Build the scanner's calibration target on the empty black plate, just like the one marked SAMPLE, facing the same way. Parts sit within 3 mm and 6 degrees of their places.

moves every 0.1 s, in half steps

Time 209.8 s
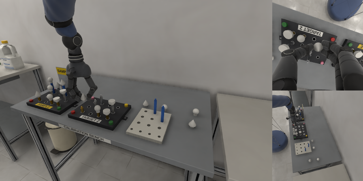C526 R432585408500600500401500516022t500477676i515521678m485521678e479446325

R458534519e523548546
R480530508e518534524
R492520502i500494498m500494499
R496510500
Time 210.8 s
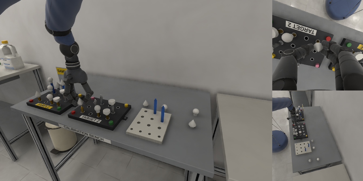C526 R427593411499600500401499516022t500477676i515521678m485521679e482452333

R498506500
R498508498502500500500
R496508500
R496506500
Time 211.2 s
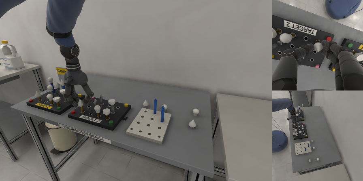C526 R427595411499600502401499516022t500477676i515521678m485521679e483454333

R496504500
R498504498
R498506498
R498506500
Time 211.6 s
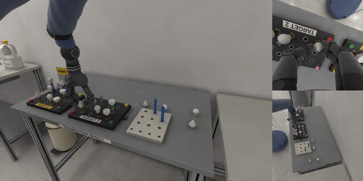C526 R427597411499600502401499516022t500477676i515521678m485521679e483455334

R496504500
R496502500
hold
hold
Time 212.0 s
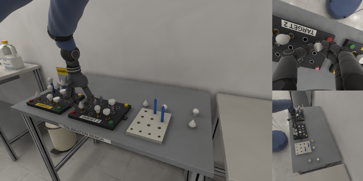C526 R427598411499600502401499516022t500477676i515521678m485521679e483455335

Rt500507498m500494498
Rt500503499i500497499m500497499
Rt500499500i500501500m500501500
Rt500498500i500502500m500502500
Rt500497500i500503500m500503500
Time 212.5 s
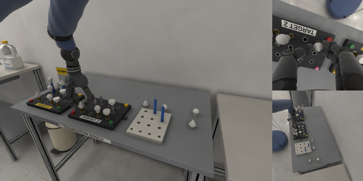C526 R427598411499600502401499516025t500475676i515523678m485522679e484455335

Rt500496500i500504500m500504500
Rt500496500i500505500m500507500
Rm500505500
hold
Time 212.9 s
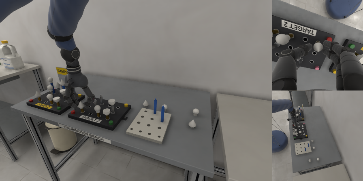C526 R427598411499600502401499516035t500471676i515528678m485529679e484455335

hold
hold
R498486498
R498470498
R506448502
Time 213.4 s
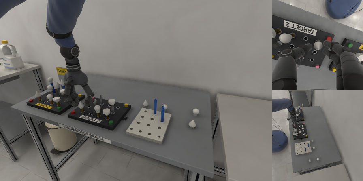C526 R427595411499600502401499516035t500471676i515528678m485529679e483454333

R522430504
R550434511e505492444
R580456517e513508452
R600480522e517516466
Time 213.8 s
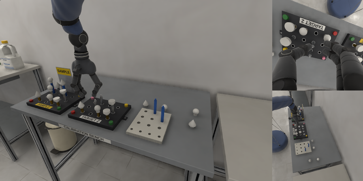C526 R441582414498600502401498516035t500471676i515528678m485529679e484451322

R604494524e514518480
R604504524e514520488
R604508522e512522496
R602510522500500496500e512520502
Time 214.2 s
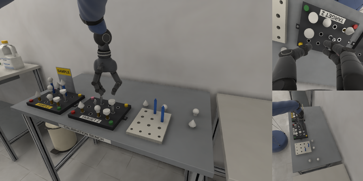C526 R464583419498600501401498516035t500470676i515528678m485529679e486455318

R602512522e512522506
R604514520498502496500e510518514
R604514520e508518518
R604516522500500496500
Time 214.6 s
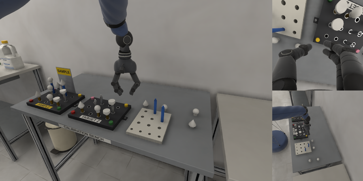C526 R487587423498600500401498516035t500470676i515528678m485529679e488458320

R604518522
R596524520500500496500
R586530517
R566530513
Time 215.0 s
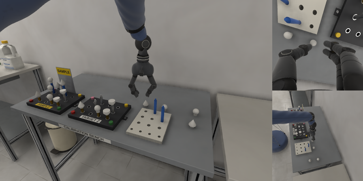C526 R508592428499600500401499516035t500470676i515528678m485529679e489462326

R540528509
R518522502
R504512500
R498504500
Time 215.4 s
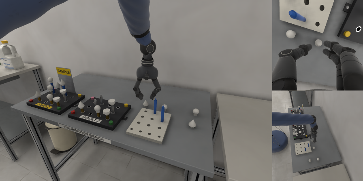C526 R512597429499600500401499516035t500470676i515528678m485529679e490464329

hold
hold
R498500498
R498510500
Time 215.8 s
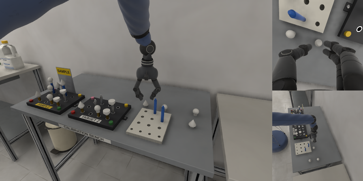C526 R512598429500600500401500516035t500470676i515528678m485529679e490465329

R496522502
R496536502
R496542502
R496534500
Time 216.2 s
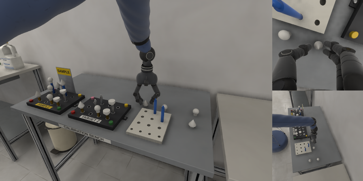C526 R512606429500600500401500516035t500470676i515528678m485529679e491468332

R496520498t500504500i500496500m500494499
R498510498
R498504498t500504500i500495500m500494499
Rt500504500i500495500m500495500
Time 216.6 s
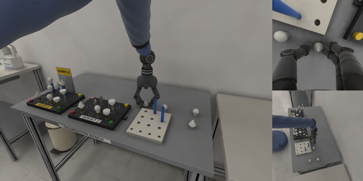C526 R512609429500600500401500516026t500475676i515524678m485523678e492470333

R496498500t500504500i500495500m500496500
Rt500501500i500495500m500496500
Ri500499500m500499500
Rt500504499i500498499m500498499
Rt500507497i500496498m500496498
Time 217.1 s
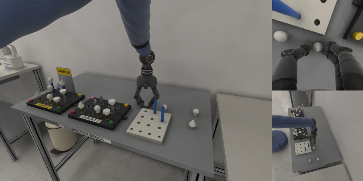C526 R512609429500600500401500516024t500475677i515521678m485521678e492470333

Rt500508497i500495498m500495498
Rm500495498
R496496498t500507498
R494482498
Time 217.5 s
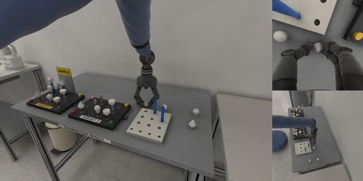C526 R511609429500600500401500516022t500476676i515521678m485521678e492470333

R488464500e500496494
R466448499
R442440499
R420440501
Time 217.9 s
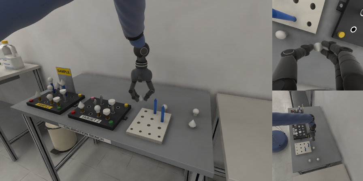C526 R503598429500600501401500516022t500476676i515521678m485521678e491465329

R408446500
R402454498
R398458500
R398462498
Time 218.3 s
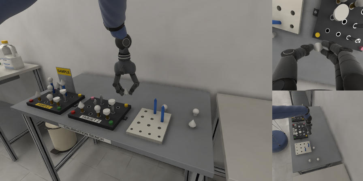C526 R481589429501600501401501516022t500477676i515521678m485521678e487458328

R398464498498500504500e490486508
R398468498
R398474500
R402482500
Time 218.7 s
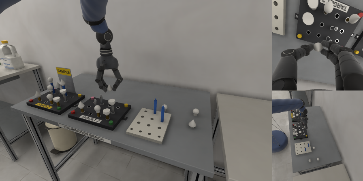C526 R460583429500600500401500516022t500477676i515521678m485521678e483453330

R414494501
R442508499
R470520499
R488518500
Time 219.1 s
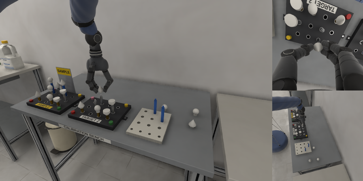C526 R449586429500600500401500516022t500477676i515521678m485521678e481452335

R496510498
R496502498
hold
hold
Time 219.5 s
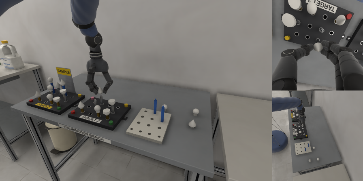C526 R449587429499600500401499516022t500477676i515521678m485521678e481452336

hold
hold
R498502500
R496506500
R496508500e512518502
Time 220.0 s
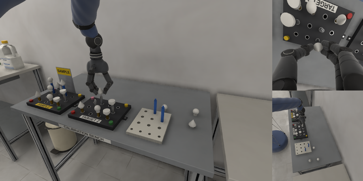C526 R449588430499600500401499516022t500477676i515521678m485521678e482453336

R498506498e512518500
R498506498e506510500
R496506498
R496504498
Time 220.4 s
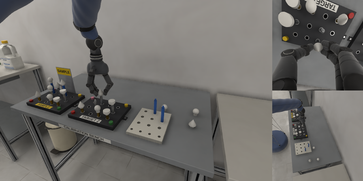C526 R449590429499600500401499516022t500477676i515521678m485521678e483455337

R498504500
R498506500
R498506498
hold
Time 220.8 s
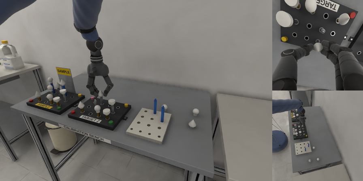C526 R449592429499600500401499516022t500477676i515521678m485521677e483456337

hold
Rt500505499m500496499
Rt500502500i500498500m500498500
Rt500499500i500501500m500501500
Rt500498500i500502500m500502500
Rt500497500i500503500m500503500
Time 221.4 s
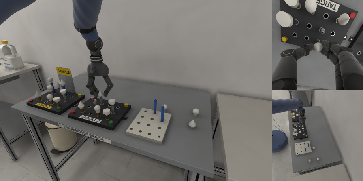C526 R449592429499600500401499516025t500475676i515522678m485522678e483456337

Rt500496500i500504500m500504500
R496496500i500505500m500505500
Ri500504500
Rt500499500i500503500m500503500
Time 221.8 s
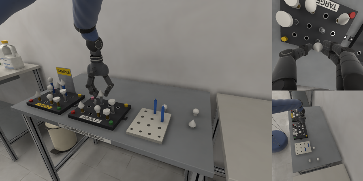C526 R449592430499600500401499516033t500471676i515527678m485527678e483455337

hold
R498496498
R498482498
R500464500
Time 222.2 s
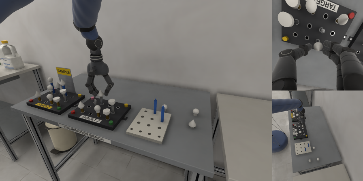C526 R449589429499600500401499516035t500471676i515528678m485528678e483455337

R514444496t500503499i500497499m500498499
R536434493500502500500t500501500i500499500m500499500
R568450489t500502500i500498500m500499500
R594476488500502500500t500504499i500497499m500497499e519512458
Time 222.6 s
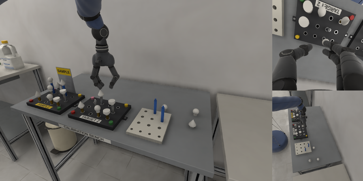C526 R458579428499600500401499517033t500472676i515527678m485527678e482451328

R604496484500504500500t500499500i500500501m500499500e523522464
R604506484i500501501m500500501e520524472
R602510484498502496500m500501501e518524478
R602514484498504496500t500499501e516524486
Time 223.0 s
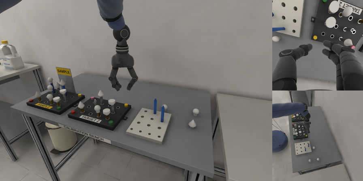C526 R484580424498600500402498519033t500472676i515527679m485527678e487455321

R602514484
R604516484500502496500
R604516482500504496500
R604518482
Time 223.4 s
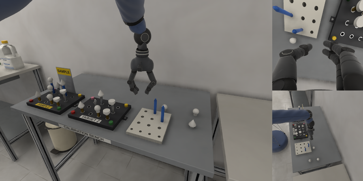C526 R508584420499600500402499522033t500471677i515527679m485527678e489459318

R602520484500502498500
R600522484500502496500
R594526486500504496500
R582532487
